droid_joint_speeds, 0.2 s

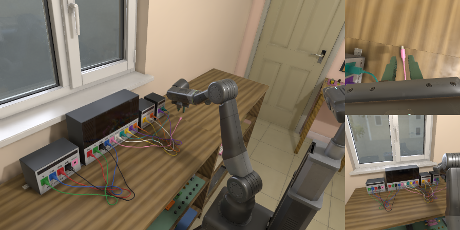R joints 19 40 68 -24 60 66, 610 -333 85, 11 -40 -91, -97 -26 0, 23. Torso joints 282. Base. Camera -13 862 851, 42 -74 -52, -83 -55 11

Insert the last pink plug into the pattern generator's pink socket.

[-0.04, 0.01, 0.18, -0.05, -0.16, 0.13, 0.79, 0.000, 0.000, 0.000, 0.00]
